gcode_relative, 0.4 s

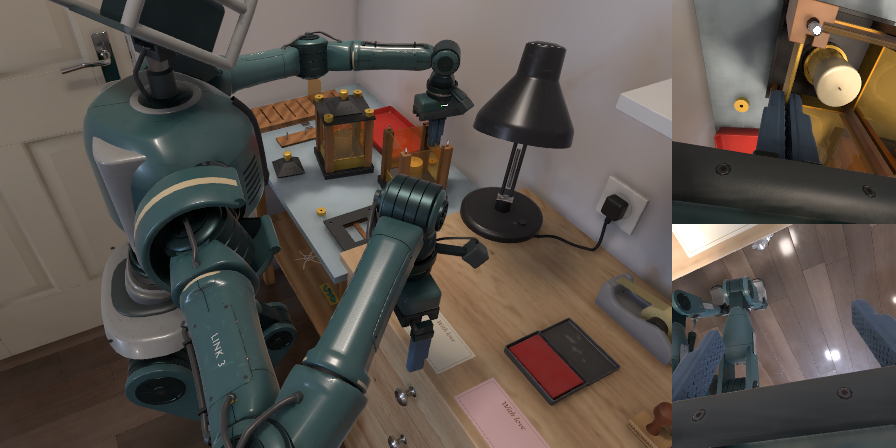R 269 -349 1033, 0 -1 -100, 0 -100 1, 110. L 609 216 919, 0 -1 -100, -100 1 0, 2. Base. Camera 64 -730 1597, 22 71 -67, 95 -30 0

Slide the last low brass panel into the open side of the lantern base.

T2 G91 G1 X-0.3 Y0.4 Z-60.8 A-0.5 B-0.1 C0.0 S0.1
